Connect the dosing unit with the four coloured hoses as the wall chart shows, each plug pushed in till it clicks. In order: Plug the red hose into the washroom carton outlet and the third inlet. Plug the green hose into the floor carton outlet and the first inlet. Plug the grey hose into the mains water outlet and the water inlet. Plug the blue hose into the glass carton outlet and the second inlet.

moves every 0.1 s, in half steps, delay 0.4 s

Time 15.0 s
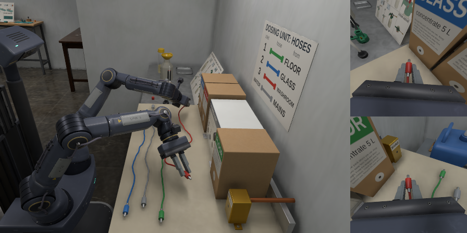C531 R516655414548564440422500438016e423610406 L522657551550563560576500435016e419618544

R507496562500462500500 L494492462500534500500
R507498562500462500500 L494496460500532500500
R509500564502460500500 L496498458500532500500
R511502566502460500500 L498500458500534500500
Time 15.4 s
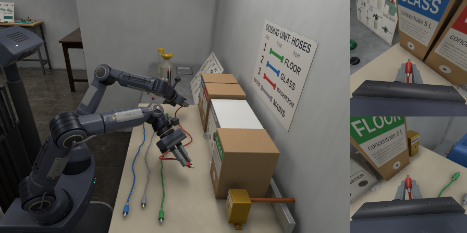C531 R518654427563563455442500419016e420608405 L521654544563563546559500419016e411615547

R513504565500462500500 L502504460500534500500
R515508569500462500500 L506510458500534500500
R519510571500462500500 L510514460500532500500
R523516571502462498500 L514520461500532500500e511518522
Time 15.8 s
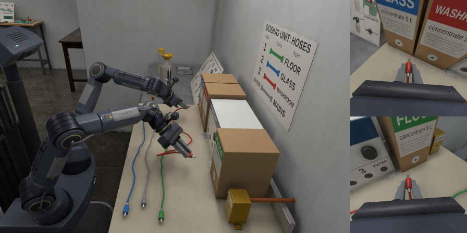C531 R520654440572564474466500406016e419607404 L520654536572563530538500408016e406613548

R531524571502468498500 L523526467500530500500
R539532566500476500500 L531532473500524500500
R542536548500486500500 L533532483500516500500
R537532526 L530526491
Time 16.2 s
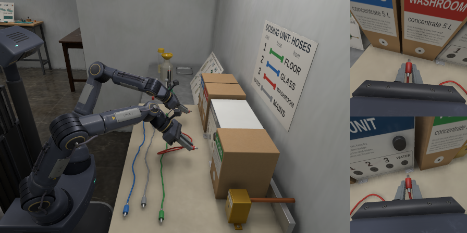C531 R525657455577564494492500400016e423610404 L523657528577563513516501401016e405615551

R520518509 L516514497
L504504498
R498498498
hold
